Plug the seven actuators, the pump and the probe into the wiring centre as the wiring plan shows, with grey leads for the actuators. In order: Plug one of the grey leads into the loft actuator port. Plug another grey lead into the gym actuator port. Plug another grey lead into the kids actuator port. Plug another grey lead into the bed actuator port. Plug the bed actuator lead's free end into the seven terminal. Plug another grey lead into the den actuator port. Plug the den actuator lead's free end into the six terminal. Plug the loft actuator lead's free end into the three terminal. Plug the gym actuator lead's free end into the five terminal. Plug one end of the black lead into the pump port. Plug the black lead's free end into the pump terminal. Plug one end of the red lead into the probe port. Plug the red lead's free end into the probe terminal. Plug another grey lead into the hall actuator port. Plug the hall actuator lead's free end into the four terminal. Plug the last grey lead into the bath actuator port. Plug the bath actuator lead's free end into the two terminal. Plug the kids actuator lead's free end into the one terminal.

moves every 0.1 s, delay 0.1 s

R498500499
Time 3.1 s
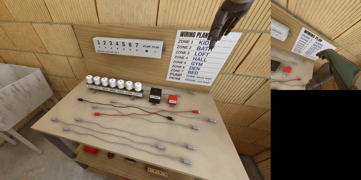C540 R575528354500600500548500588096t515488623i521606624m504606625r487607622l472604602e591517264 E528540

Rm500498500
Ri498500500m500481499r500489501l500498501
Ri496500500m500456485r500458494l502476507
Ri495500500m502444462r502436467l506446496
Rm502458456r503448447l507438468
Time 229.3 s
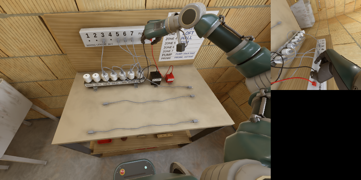C552 R516568377489580559401484503017t515524624i515569626m507544574r490540566l479539559e603555297 E491552

R479508465487512509500
R478511467487512509500
R477513468488512509500
R477516469488512508500
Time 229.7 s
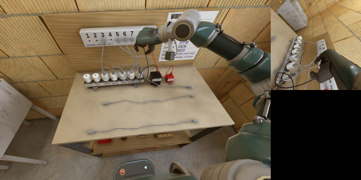C552 R508572363487588546407473524017t515524624i515569626m507544574r490540566l479539559e605556296 E491552

R477517469488512508500
R477519470487512509500
R477520472487512509500
R476522474488512509500
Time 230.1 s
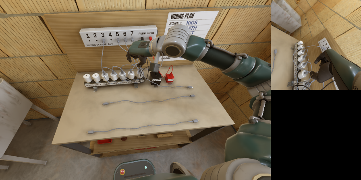C552 R497581348482593531417468547017t515524624i515569626m507544574r490540566l479539559e603560298 E491552

R475523476488512509500
R475524477488512509500
R475524480488512508500
R474525483488512508500
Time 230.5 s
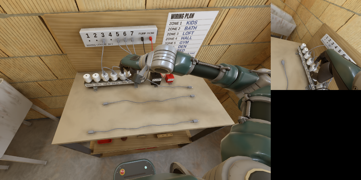C552 R488590340475595520429468563017t515524624i515569626m507544574r490540566l479539559e597567302 E491552

R473527486488512509500
R473528489488512509500
R473529491488512508500e477527506
R472530493488512508500e476528504
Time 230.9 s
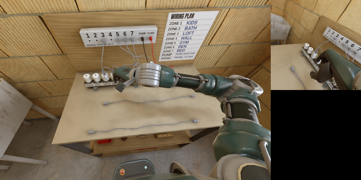C552 R475604334464593507447474581017t515524624i515569626m507544574r490540566l479539559e587579306 E491552

R471530495488512509500e475531502
R471531497488512509500e474533500
R471532498489512508500
R472534498489511508500
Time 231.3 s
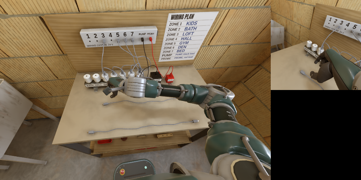C552 R463617333453588498465483592017t515524624i515569626m507544574r490540566l479539559e576593307 E491552

R476536498491510507500
R484538500494507505500
R491537501497504503500e493518489
R496533501
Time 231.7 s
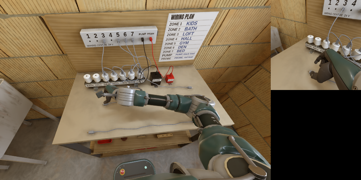C552 R456631333447584495476491596017t515524624i515569626m507544574r490540566l479539559e570605302 E491552

R498523501500500500500
hold
hold
hold
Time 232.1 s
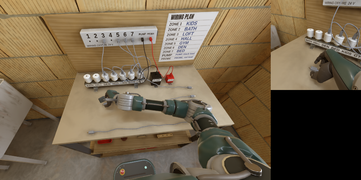C552 R455638333446584494476491597017t515524624i515569626m507544574r490540566l479539559e570607300 E491552

hold
R500500499
R500500500
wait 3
R500506500496500498500t500505500i500494500
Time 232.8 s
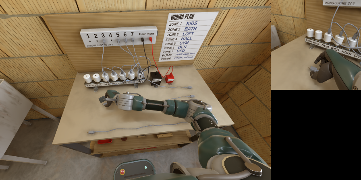C552 R456638334446584494476491597017t515524624i515569626m507544574r490540566l479539559e570607300 E491552

R500511501492500497500
R499512501493500498500i500494500
R499509500t499504500i500494500
Ri500494500
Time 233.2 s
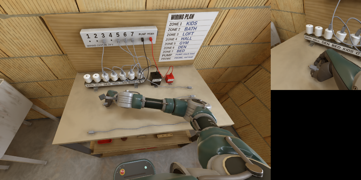C552 R456643334448585488476500597009t515529624i515562626m507544574r490540566l479539559e569606301 E491552

Rt500503500i501494500
Rt500504500i501493499
Rt500504500i501493499
Rt499503499i500496498
